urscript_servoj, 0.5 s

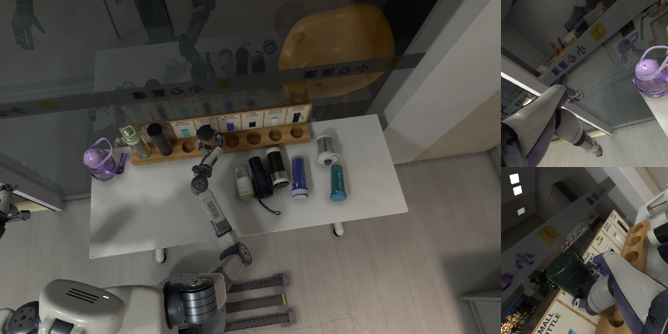R joints 20 20 -24 87 123 45 -15, 712 -278 929, 97 24 -4, 24 -97 6, 54, tips 14 11 124, 21 80 125, 4 80 125, -12 80 122, -27 76 109. L joints 65 91 -59 132 50 -70 62, 480 400 1050, 20 10 -97, -95 -24 -22, 96, tips 15 12 123, 21 -106 124, 4 -106 125, -13 -107 122, -28 -104 102. Torso joints 688. Base. Camera 70 -374 2177, 35 -5 -93, -14 -99 0
servoj([0.3478, 0.3511, -0.4212, 1.5178, 2.1514, 0.7881, -0.2594]) # right
rq_move(113) # right
set_thumb([0.014, 0.011, 0.124]) # right
set_index([0.021, 0.080, 0.125]) # right
set_middle([0.004, 0.080, 0.125]) # right
set_ring([-0.012, 0.080, 0.122]) # right
set_little([-0.027, 0.076, 0.109]) # right
servoj([1.1281, 1.5845, -1.0220, 2.3040, 0.8760, -1.2177, 1.0762]) # left
rq_move(0) # left
set_thumb([0.015, 0.012, 0.123]) # left
set_index([0.021, -0.106, 0.124]) # left
set_middle([0.004, -0.106, 0.125]) # left
set_ring([-0.013, -0.107, 0.122]) # left
set_little([-0.028, -0.104, 0.102]) # left
set_torso([0.688])
set_base([0.000, 0.000, 0.0000])

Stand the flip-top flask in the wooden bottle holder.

servoj([0.3373, 0.3416, -0.4237, 1.4804, 2.1408, 0.7820, -0.2477]) # right
rq_move(152) # right
set_thumb([0.017, 0.049, 0.115]) # right
set_index([0.021, 0.060, 0.122]) # right
set_middle([0.004, 0.069, 0.123]) # right
set_ring([-0.012, 0.075, 0.121]) # right
set_little([-0.027, 0.075, 0.109]) # right
servoj([1.1280, 1.5865, -1.0221, 2.3052, 0.8762, -1.2167, 1.0767]) # left
